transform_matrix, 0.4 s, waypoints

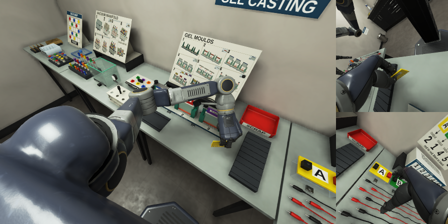R 452 -360 203, 0 0 -100, 100 0 0, 96, tips 15 -12 123, 21 106 124, 4 106 125, -13 107 122, -28 104 102. L 457 29 106, 10 -18 -98, 78 62 -3, 0, tips 15 -39 124, 24 -53 125, 6 -53 125, -10 -43 56, -22 -41 51. Base. Head 37 49. Camera 96 46 615, 52 40 -75, 60 -80 0
right matrix: 0.001 1.000 -0.002 0.452 1.000 -0.001 -0.002 -0.360 -0.002 -0.002 -1.000 0.203; gripper: 0.096; thumb: 0.015 -0.012 0.123; index: 0.021 0.106 0.124; middle: 0.004 0.106 0.125; ring: -0.013 0.107 0.122; little: -0.028 0.104 0.102
left matrix: -0.617 0.781 0.098 0.457 0.761 0.624 -0.177 0.029 -0.200 -0.034 -0.979 0.106; gripper: 0.000; thumb: 0.015 -0.039 0.124; index: 0.024 -0.053 0.125; middle: 0.006 -0.053 0.125; ring: -0.010 -0.043 0.056; little: -0.022 -0.041 0.051
base: 0.000 0.000 0.000
head: 0.647 0.850

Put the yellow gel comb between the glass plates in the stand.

left matrix: -0.922 0.352 0.163 0.468 0.336 0.934 -0.121 0.118 -0.195 -0.057 -0.979 0.124; thumb: 0.016 -0.053 0.119; index: 0.022 -0.044 0.122; middle: 0.005 -0.046 0.121; ring: -0.010 -0.043 0.055; little: -0.021 -0.041 0.051
